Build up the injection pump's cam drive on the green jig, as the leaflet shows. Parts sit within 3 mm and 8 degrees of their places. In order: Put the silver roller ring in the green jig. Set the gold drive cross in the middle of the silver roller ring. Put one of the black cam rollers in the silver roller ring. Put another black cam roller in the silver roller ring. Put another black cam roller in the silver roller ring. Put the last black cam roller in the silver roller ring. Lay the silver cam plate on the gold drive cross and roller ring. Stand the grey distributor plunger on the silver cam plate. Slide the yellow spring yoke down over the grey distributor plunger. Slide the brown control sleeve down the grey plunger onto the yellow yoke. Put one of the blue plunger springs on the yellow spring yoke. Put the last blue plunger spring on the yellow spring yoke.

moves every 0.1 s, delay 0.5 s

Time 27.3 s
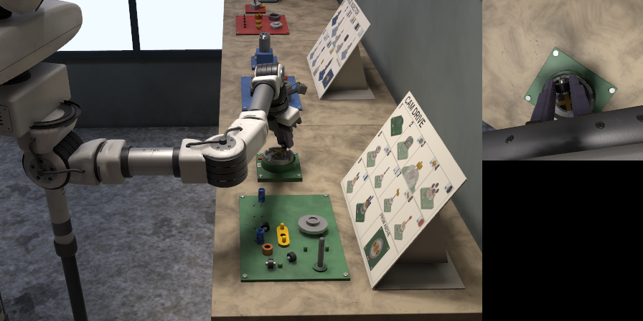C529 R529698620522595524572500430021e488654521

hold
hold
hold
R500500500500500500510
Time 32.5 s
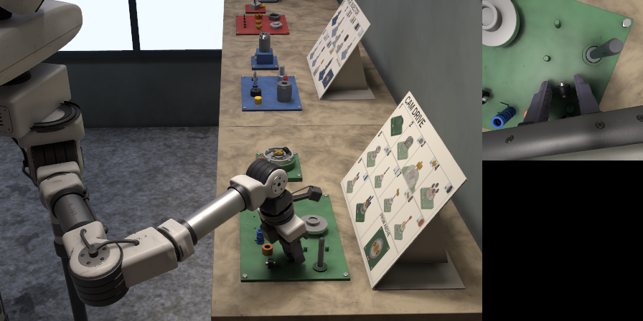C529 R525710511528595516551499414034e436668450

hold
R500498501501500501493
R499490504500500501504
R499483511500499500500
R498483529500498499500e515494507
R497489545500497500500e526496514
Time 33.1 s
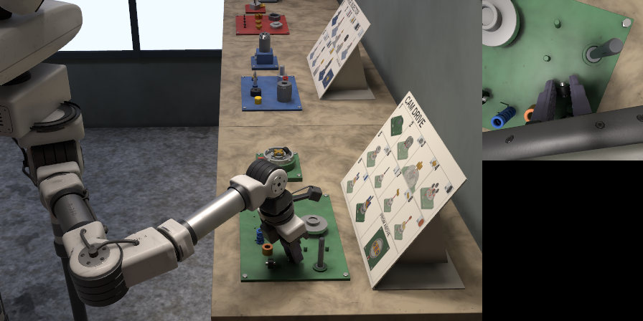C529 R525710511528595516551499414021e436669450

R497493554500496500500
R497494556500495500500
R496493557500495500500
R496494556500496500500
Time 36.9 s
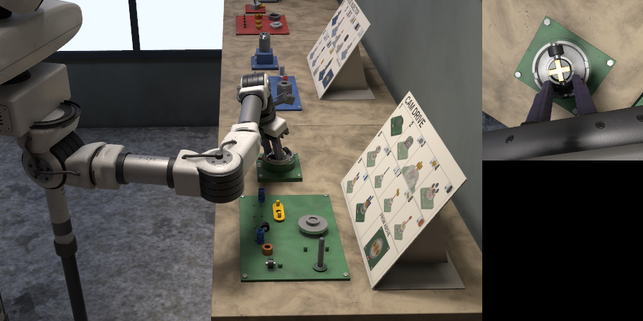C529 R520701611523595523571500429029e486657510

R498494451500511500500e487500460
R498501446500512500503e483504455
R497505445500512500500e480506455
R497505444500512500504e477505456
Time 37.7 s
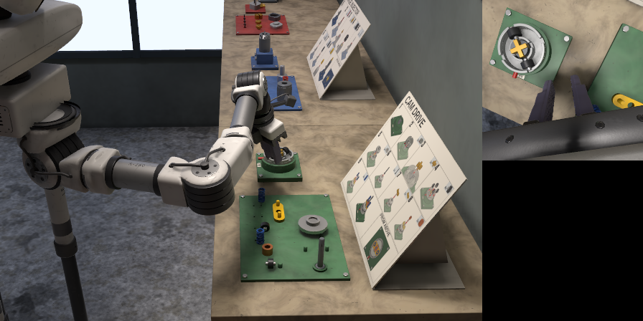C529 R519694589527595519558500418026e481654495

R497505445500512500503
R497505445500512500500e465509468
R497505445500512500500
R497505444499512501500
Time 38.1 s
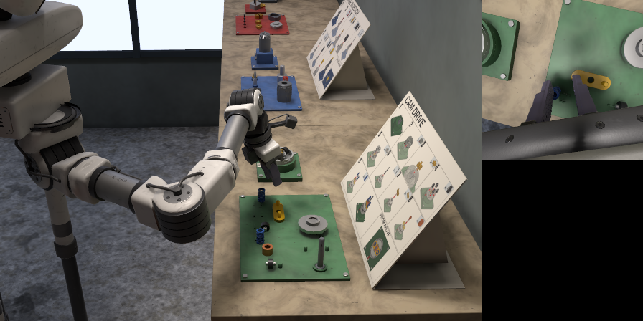C529 R518696565529595514542501409029e470656476

R497504444499512501500
R497505445500512500500
R497505447500512500503
R498505451499511500500
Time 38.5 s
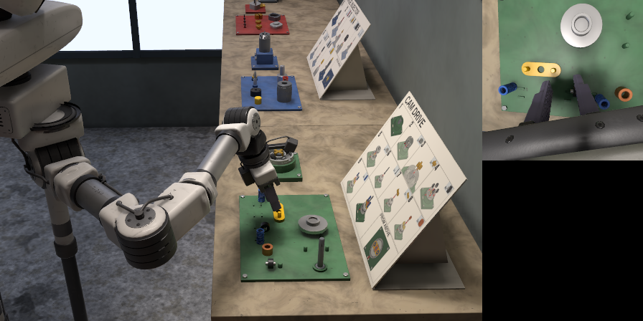C529 R516698542532594508525500403032e455658461

R498507464499508500500
R499509479500505500500
R500506491
hold
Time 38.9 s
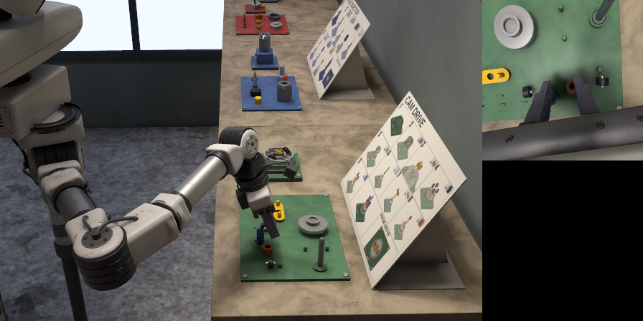C529 R514700518532595503508501400032e439661450

R500500500
hold
R500501500
R500507501
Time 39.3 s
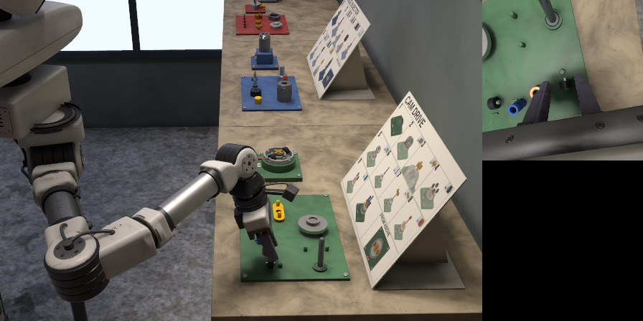C529 R513703505532595499497500400035e428663446

R500514501
R500517501
R500515500
R500508500
hold
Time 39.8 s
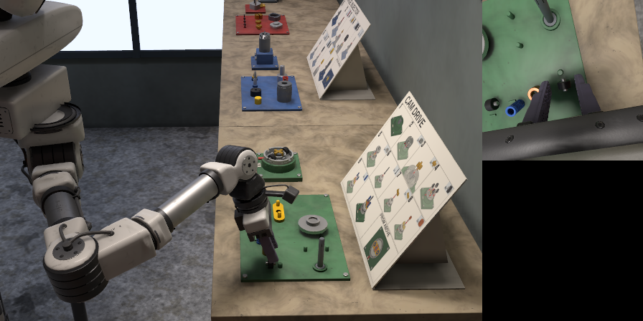C529 R514703504532595499497500400035e428663446

R500500500
R500500500500500500480
hold
hold
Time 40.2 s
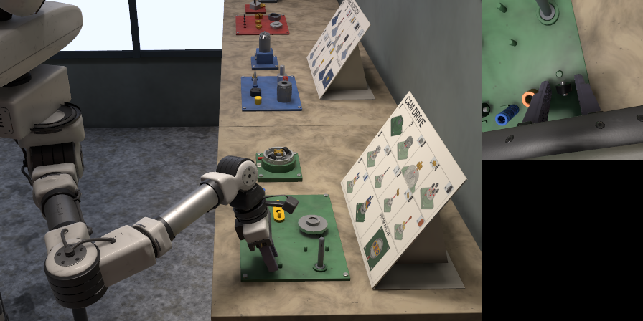C529 R514710505532595499497500400035e427666446

hold
hold
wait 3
R500495502500501500493
R500485504500501500504
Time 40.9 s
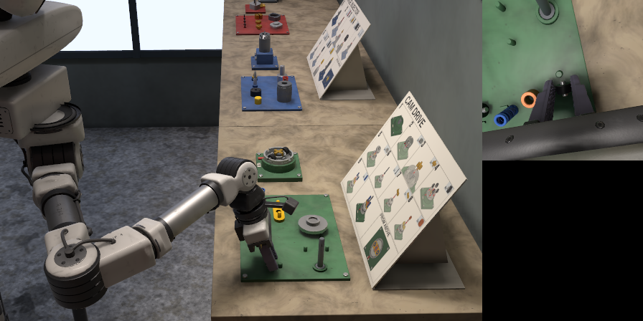C529 R514710505532595499497500400021e427666446

R502478515500503500500e515490505
R504477531500507500500e533487514
R507480545500510500500
R507483550500511500500
R507486551500511500500
R507491552500511500500
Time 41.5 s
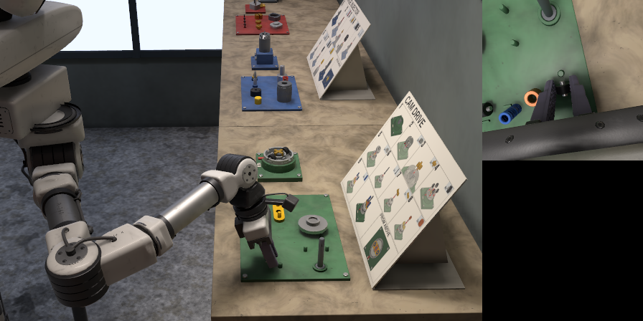C529 R514707506532595499496500400021e428665446

R508496553500511500500
R508499553500510500500e544493543
R507500553500510500500e541494546
R507500553500511500500e535481546
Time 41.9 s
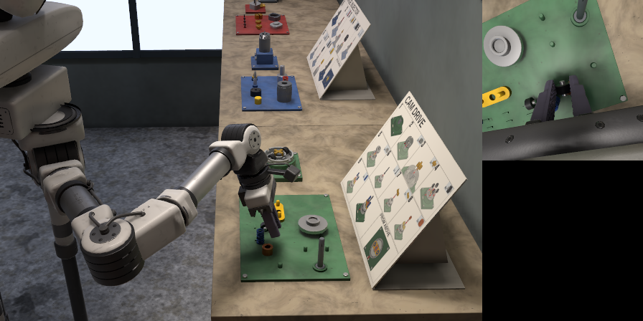C529 R516698522532595495483500401021e444658453

R508500554501511500500e531478549
R508500554501511500500
R507501554500511500500
R507500553500511500500e521489556
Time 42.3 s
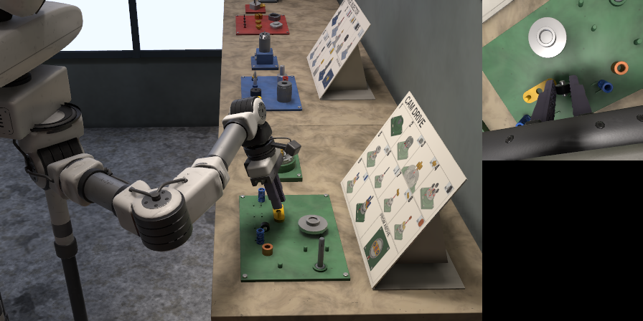C529 R520696544530595489468500405021e464653469

R507500553500510500500e516484558
R507499553500510500500e512489557
R507500553501510500500
R507500550501510499500
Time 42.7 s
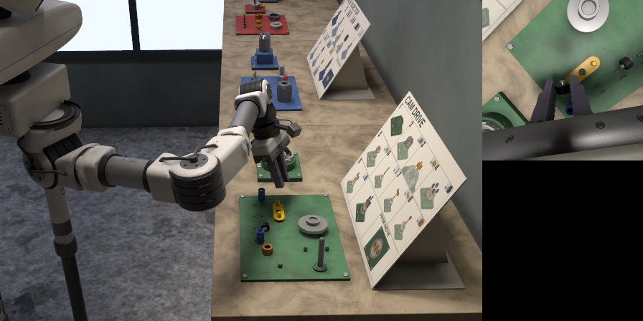C529 R523696567528595485453500412021e478647490

R506502541500509499500
R504504528500506500500
R502505515
R501503505
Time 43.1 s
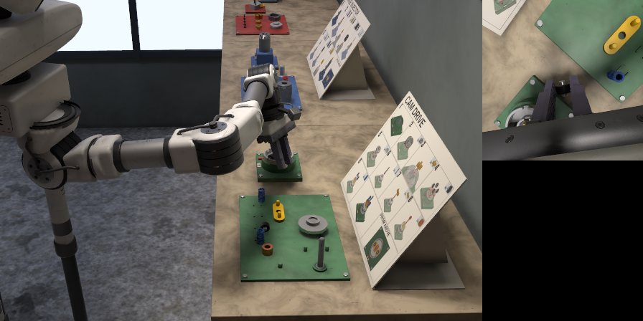C529 R526696590525595480440499420021e486642515

R500501500500500499500
R500500499
hold
R501501499
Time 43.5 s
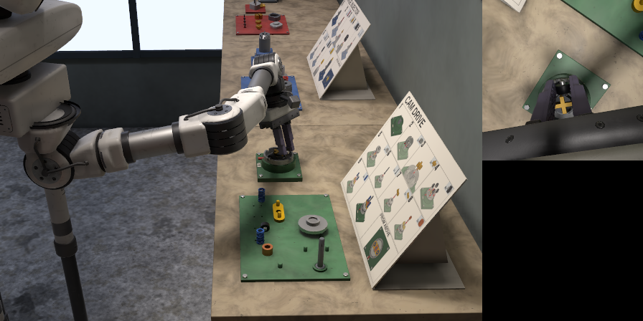C529 R529697607522595477430499429021e487643535

R502502498
R502504498
R501505499
R500506500500501500500
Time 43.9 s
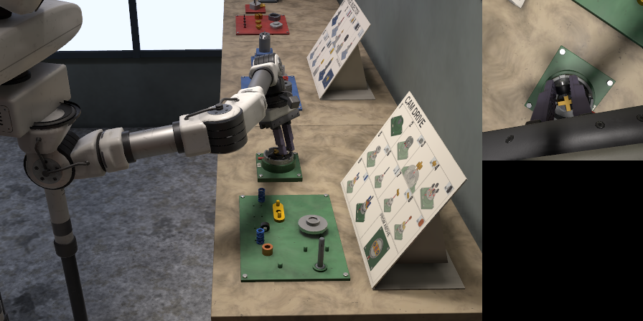C529 R529698609523595477430500429021e487644536

R500506500
R500504500
R500502500
hold
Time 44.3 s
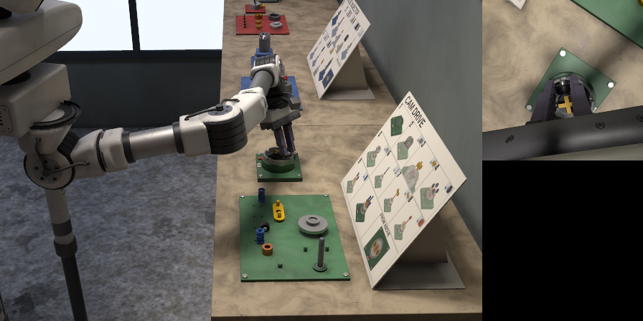C529 R529698608523595477430500429021e488644536

hold
hold
R500500500500500500510
R500500500500500500504
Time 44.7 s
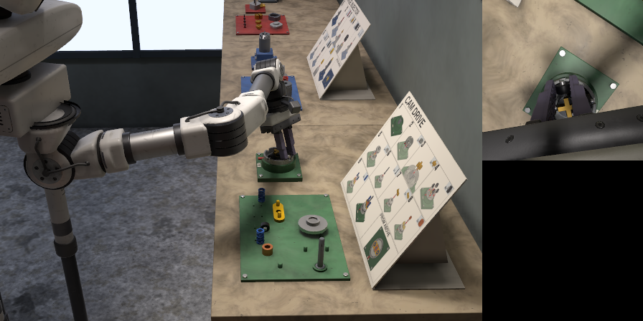C529 R530701608523595477429500429021e488645536

hold
hold
hold
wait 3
R500494500
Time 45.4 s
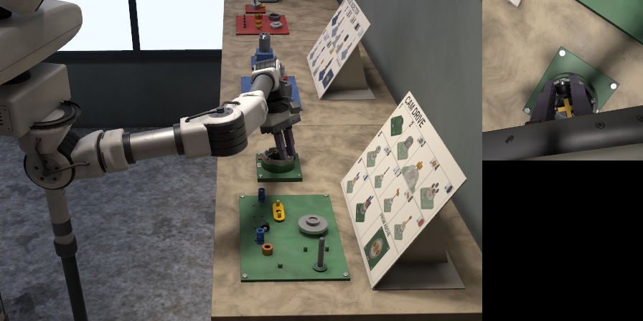C529 R529701608523595477429500429028e488645536

R500484500
R498479492500502500500
R495482479500506500500e497482481
R492490465500511500503e496481469
R489500456500514501500e496489462
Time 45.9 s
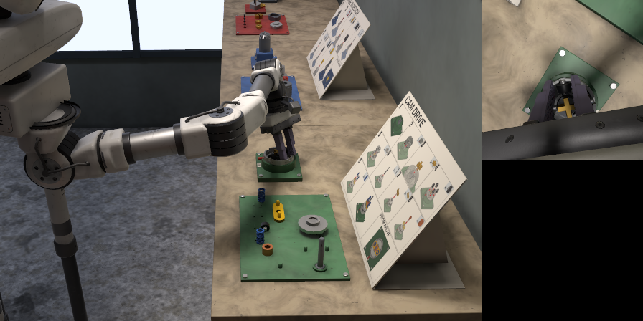C529 R529701608523595477429500429025e488645536

R487507452500515501500
R487508451500515501500
R487507451500515500500
R487508451500516500500
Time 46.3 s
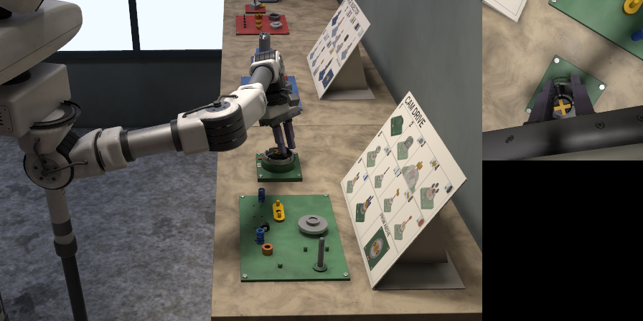C529 R528693602522595476425500434025e487640532

R488508451500516501503e487493461
R488508451500515501500e483486463
R487508452500515501500e482489464
R486508452500516501500
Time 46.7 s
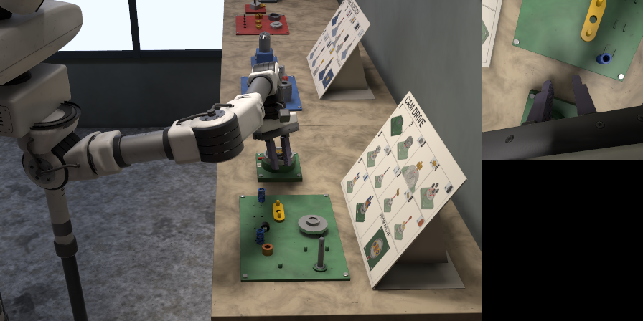C529 R523696582516595472413500451028e485638515

R488507453500515500503
R488507456500514500500
R490506464500512501500
R493505474500508501500
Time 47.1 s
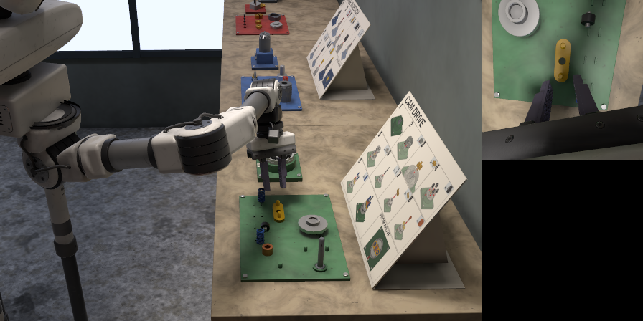C529 R517699561509595470404500472031e479635498

R497503485499504500500
R499501494499502500500
hold
hold
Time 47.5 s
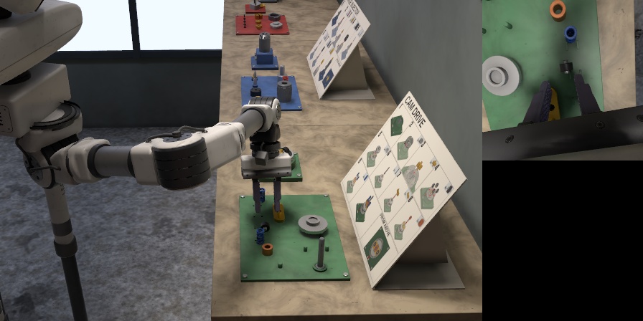C529 R512702542502595469400500494034e470633482

R501507501
R501514501
R501516501
R500513501
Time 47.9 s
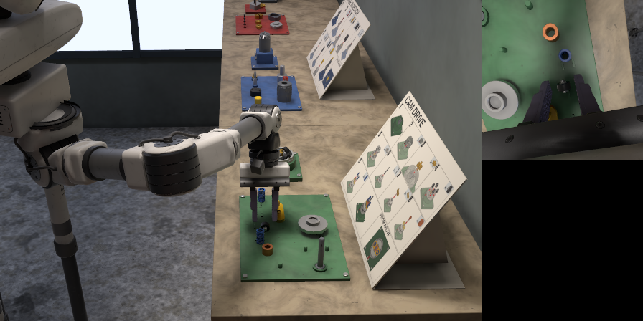C529 R510703537500595468400500500034e467633477

R500507500
R500503500
hold
R500500500501500500481
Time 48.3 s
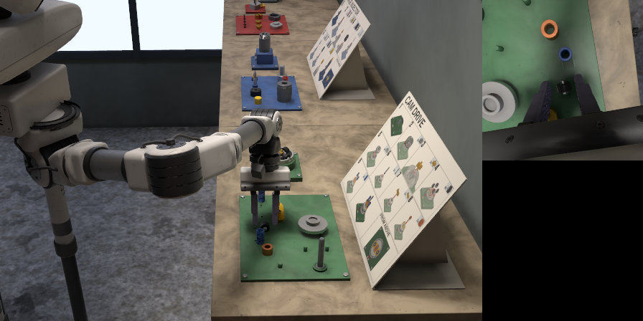C529 R511707537500595468400500500034e467635478

hold
R500500500500500500500
hold
hold
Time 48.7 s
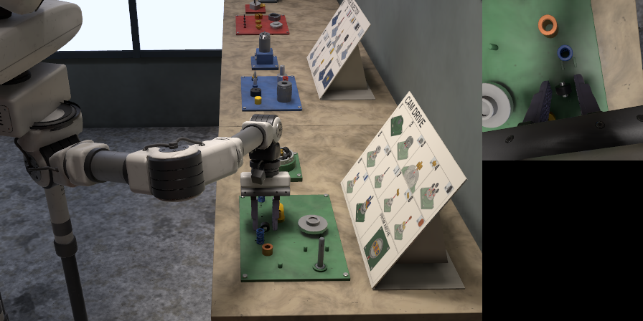C529 R511710537500595468400500499034e468637478

hold
R500498501
R500490503500499500493
R501482509500497500504
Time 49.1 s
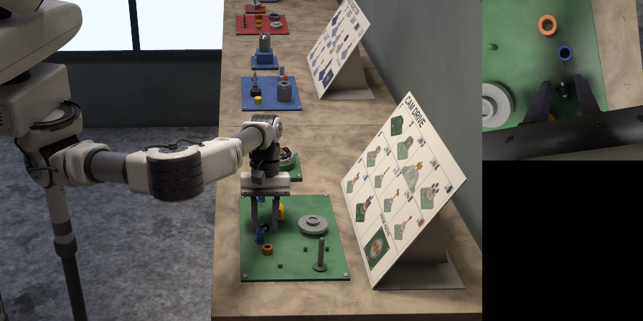C529 R511710537500595469400500499029e468637477

R503481525500493500500
R504485541500489500500e518498528
R505488550500486500500
R506489552500485500500
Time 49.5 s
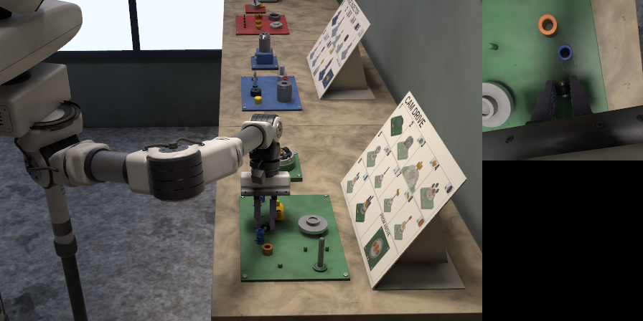C529 R511709537500595469400500499021e468637478

R506489553500485500500
R505489553500485499500
R505490553500485499500
R506490552500485500500
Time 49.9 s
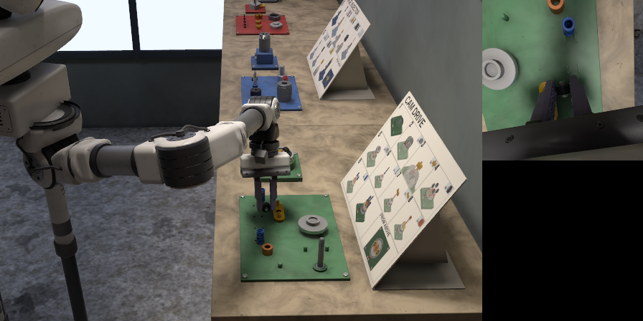C529 R512702550504595469401500487021e472634484

R506492553501485500500
R505494554501485500500
R505496554500485500500
R506498553500485499500
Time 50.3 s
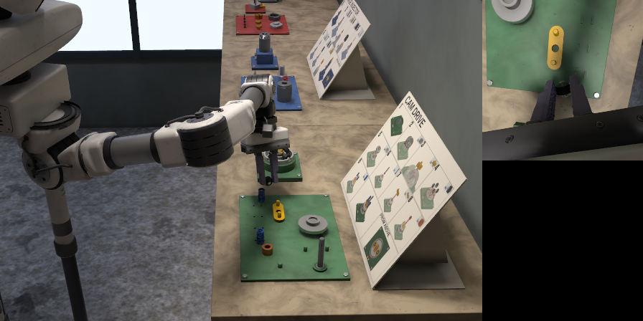C529 R515697572511595470406500466021e480633502

R506500551501485499500
R504502547501487500500
R503507532500491500500
R502512516500495499500
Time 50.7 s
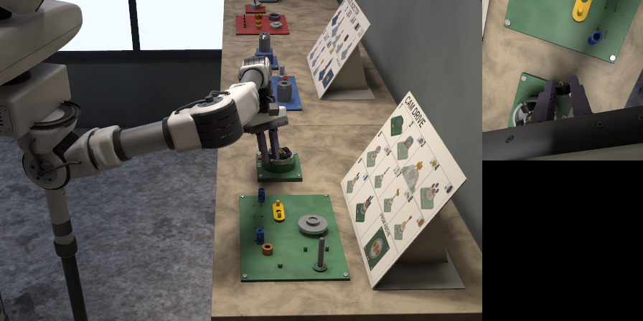C529 R517694595516595473416499446021e484633521

R501509505
hold
hold
R500500500
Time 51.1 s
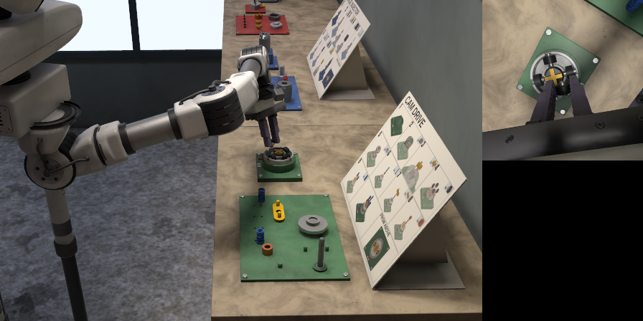C529 R519694615521595477428499431021e485635539

hold
R501502500
R501503500500501500500
R500505500
R500506500
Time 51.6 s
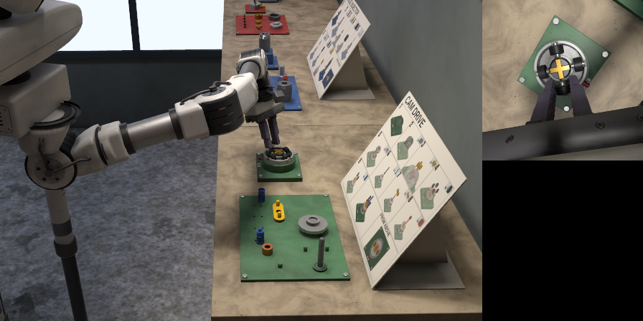C529 R520697618522595478430500429021e485637543

R500506500
R500505500
R500503500
hold
R500500500
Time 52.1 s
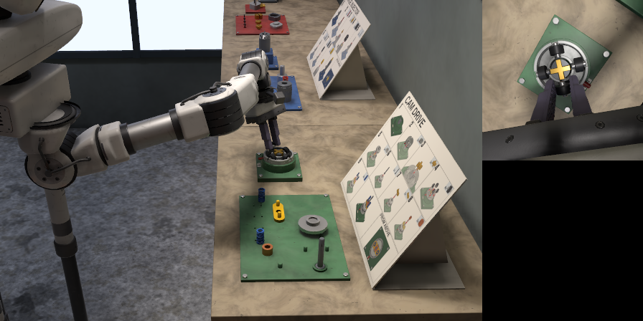C529 R520699618522595478429500429021e485637543

hold
R500500500500500500510
R500500500500500500504
hold
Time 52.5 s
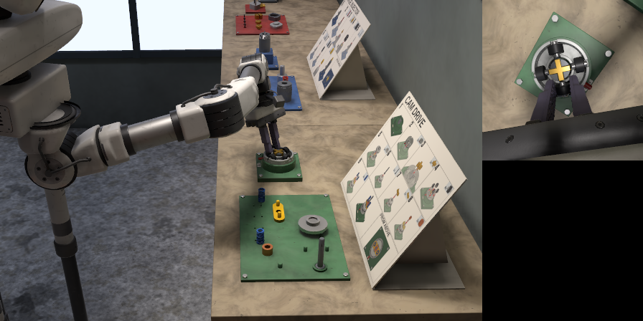C529 R520701618522595478429500429021e486638543

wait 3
R500499500
R500488500
R501478497500499500507
R505479483500494500500
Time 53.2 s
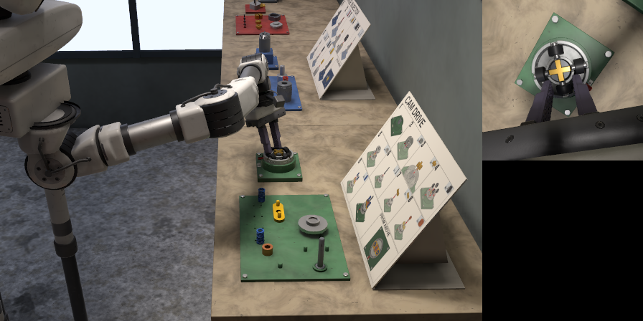C529 R520701618522595477429500429028e486638543

R509487466500487500515e502494460
R513496453500483500500
R514503449500481499509
R514506448500481499500
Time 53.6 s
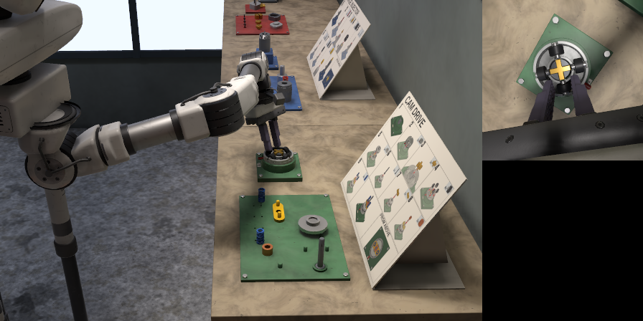C529 R520698618522595478429500429025e485638543

R513506448500481500508
R513506448500481500500
R513506448500481499508
R514506449500481499500
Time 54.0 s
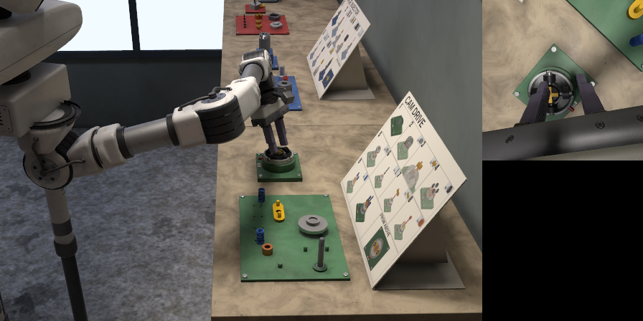C529 R524693603526595482444500417047e486634529

R514505449500480500508
R513506449500480500500
R513506448500481499508
R513506450500482499500
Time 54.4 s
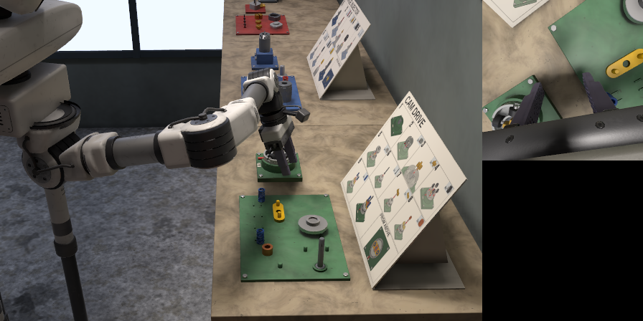C529 R529696581531595491470500405063e481635504

R512505454499483499503
R509504465499486499500
R506502477500491500500
R503501488500496500500
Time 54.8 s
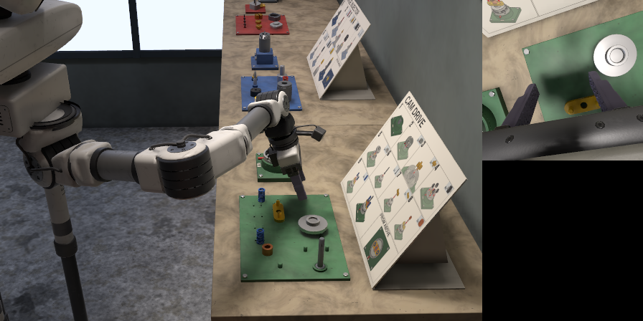C529 R535698559533594500498501400079e472638483

hold
hold
hold
R500509500
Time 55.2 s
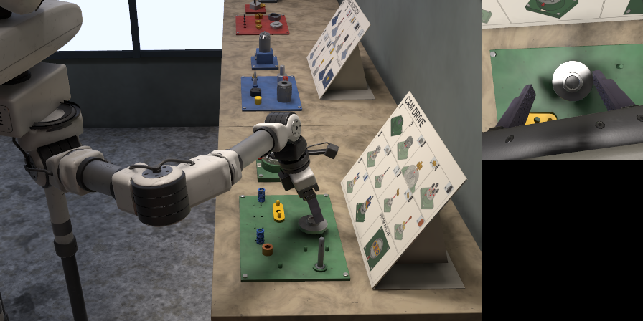C529 R539700541534594507521500402084e462642469

R500517499
R500520500
R500517500
R500510500
hold
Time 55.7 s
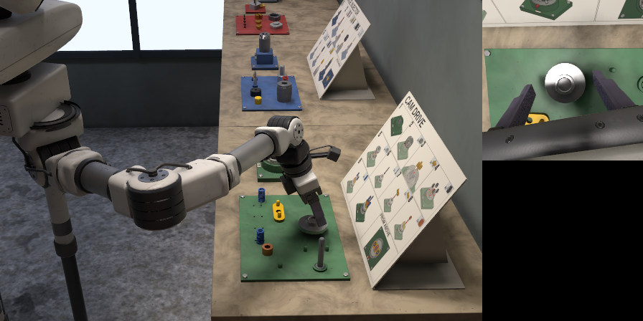C529 R540701539533594508523500403084e460643467

hold
R500500500500500500477
hold
hold
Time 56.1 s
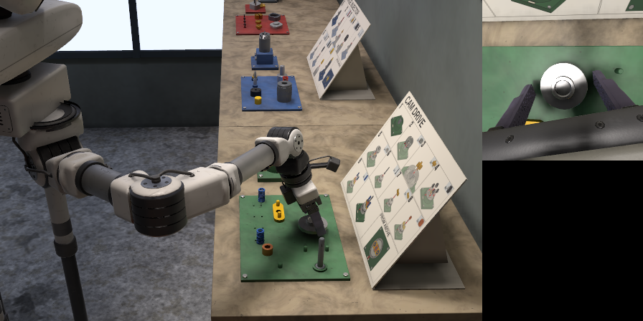C529 R540708539533594507523500403084e461647467

hold
hold
hold
R500498500
R500489500500500500493
